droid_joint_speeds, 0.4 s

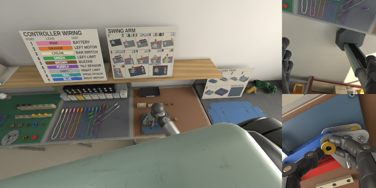R joints -18 6 -16 117 5 -98 -49, 336 -164 887, 0 0 -100, 48 88 0, 16, tips 0 -17 144, 23 10 146, 0 16 146, -23 86 142. L joints 9 139 5 117 -77 50 -148, 361 429 1403, 0 0 -100, 0 -100 0, 126, tips 0 76 145, 23 -74 147, 0 -74 147, -23 -74 147. Torso joints 924. Base. Head -13 56. Camera 122 -14 1639, 54 -13 -83, -22 -97 0

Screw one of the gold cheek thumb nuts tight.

[0.04, 0.19, -0.25, 0.01, 0.72, -0.01, 1.71, 1.00, 0.000, 0.000, 0.000, 0.000, 0.000, 0.000, 0.000, 0.000, 0.000, 0.000, 0.000, 0.000, 0.00, 0.00, 0.00, 0.00, 0.00, 0.00, 0.00, 0.00, 0.000, 0.000, 0.000, 0.000, 0.000, 0.000, 0.000, 0.000, 0.000, 0.000, 0.000, 0.000, 0.000, 0.000, 0.000, 0.000, 0.00, 0.00]
